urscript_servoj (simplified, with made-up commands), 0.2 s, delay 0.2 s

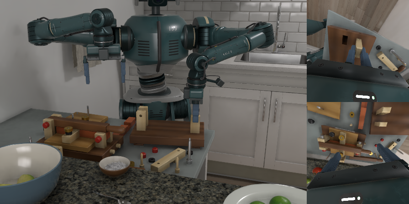R joints 105 52 -87 109 -76 101 -122, 418 -222 251, -1 0 -100, 0 100 0, 110. L joints 99 30 -108 105 95 -76 -31, 428 99 97, -1 0 -100, 97 -24 -1, 16. Torso joints 407. Base. Camera 1574 -176 543, -95 10 -31, 11 99 -1
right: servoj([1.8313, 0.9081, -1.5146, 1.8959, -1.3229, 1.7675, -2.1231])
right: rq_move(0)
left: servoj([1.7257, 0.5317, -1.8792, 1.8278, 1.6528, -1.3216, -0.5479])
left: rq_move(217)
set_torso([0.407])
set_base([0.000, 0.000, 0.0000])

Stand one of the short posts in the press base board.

right: servoj([1.8320, 0.9067, -1.5144, 1.8938, -1.3223, 1.7685, -2.1235])
left: servoj([1.6805, 0.5219, -1.9033, 1.8194, 1.6091, -1.2916, -0.5375])
left: rq_move(255)
set_base([0.000, 0.000, 0.0002])
